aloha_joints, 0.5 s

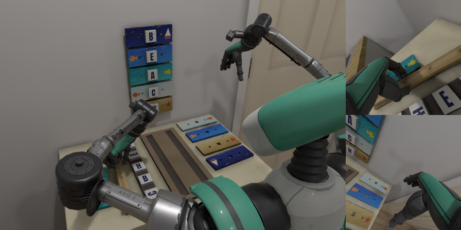R joints 114 40 -68 84 -106 97 -139, 572 -179 1235, 0 0 -100, 100 0 0, 96, tips 15 -12 123, 21 106 124, 4 106 125, -13 107 122, -28 104 102. L joints 111 52 -101 102 71 -114 130, 503 308 1005, 0 0 -100, -5 -100 0, 20, tips 15 -29 124, 25 -63 125, 7 -64 125, -10 -42 56, -22 -42 51. Torso joints 244. Base. Camera -214 417 1617, 79 -35 -51, -41 -91 0
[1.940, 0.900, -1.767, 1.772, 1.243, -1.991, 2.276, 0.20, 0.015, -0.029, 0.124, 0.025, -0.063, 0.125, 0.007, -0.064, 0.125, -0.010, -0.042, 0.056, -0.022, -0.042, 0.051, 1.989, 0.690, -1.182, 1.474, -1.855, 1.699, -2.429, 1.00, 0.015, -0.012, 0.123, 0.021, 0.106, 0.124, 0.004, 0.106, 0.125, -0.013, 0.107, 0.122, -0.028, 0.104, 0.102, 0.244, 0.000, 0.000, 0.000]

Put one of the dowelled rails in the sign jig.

[2.150, 0.519, -2.023, 1.680, 1.609, -1.878, 2.564, 0.05, 0.018, -0.058, 0.112, 0.022, -0.046, 0.119, 0.006, -0.050, 0.119, -0.010, -0.043, 0.056, -0.021, -0.042, 0.051, 1.995, 0.690, -1.185, 1.472, -1.852, 1.698, -2.430, 1.00, 0.015, -0.012, 0.123, 0.021, 0.106, 0.124, 0.004, 0.106, 0.125, -0.013, 0.107, 0.122, -0.028, 0.104, 0.102, 0.243, 0.000, 0.000, 0.000]
